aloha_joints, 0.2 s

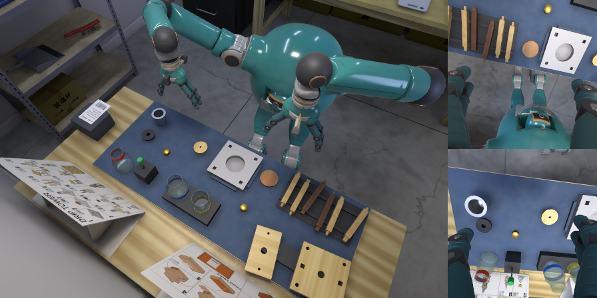R joints 24 121 33 111 126 -101 -48, 380 -338 223, 0 0 -100, 0 100 0, 126, tips 0 -75 146, 12 74 147, -12 74 147. L joints 158 55 -89 83 -51 105 -26, 465 77 317, 0 0 -100, 0 -100 0, 126, tips 0 75 145, 12 -74 147, -12 -74 147. Torso joints 357. Base. Camera 929 82 943, -48 -22 -85, -38 92 -3
[2.763, 0.959, -1.559, 1.441, -0.897, 1.824, -0.456, 1.00, 0.000, 0.075, 0.145, 0.012, -0.074, 0.147, -0.012, -0.074, 0.147, 0.413, 2.108, 0.579, 1.936, 2.207, -1.763, -0.845, 1.00, 0.000, -0.075, 0.146, 0.012, 0.074, 0.147, -0.012, 0.074, 0.147, 0.357, 0.000, 0.000, 0.000]

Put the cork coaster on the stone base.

[2.762, 0.959, -1.560, 1.439, -0.898, 1.824, -0.457, 1.00, 0.000, 0.075, 0.145, 0.012, -0.074, 0.147, -0.012, -0.074, 0.147, 0.411, 2.111, 0.579, 1.935, 2.208, -1.760, -0.847, 1.00, 0.000, -0.075, 0.146, 0.012, 0.074, 0.147, -0.012, 0.074, 0.147, 0.357, 0.008, -0.026, 0.005]
